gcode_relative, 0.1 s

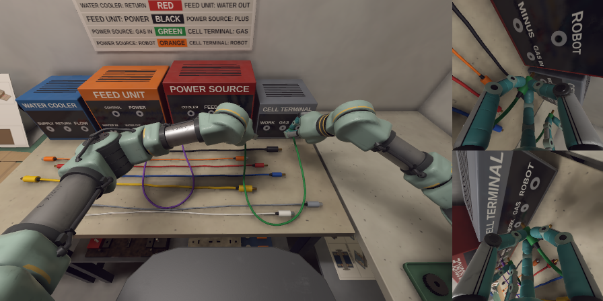R 615 -230 118, 71 24 -67, -70 12 -70, 10, tips 0 -10 145, 14 6 146, -12 6 145. L 614 -62 109, 70 -23 -68, 71 12 69, 8, tips 0 9 144, 14 -5 147, -13 -5 146. Base. Head 0 45. Camera 108 -2 527, 71 0 -71, 0 -100 0

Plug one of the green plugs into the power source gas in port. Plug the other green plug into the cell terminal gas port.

T1 G91 G1 X6.2 Y0.0 Z-7.2 A0.0 B0.0 C0.0 S0.0
T2 G91 G1 X5.8 Y0.1 Z-8.7 A0.0 B0.0 C0.0 S0.0
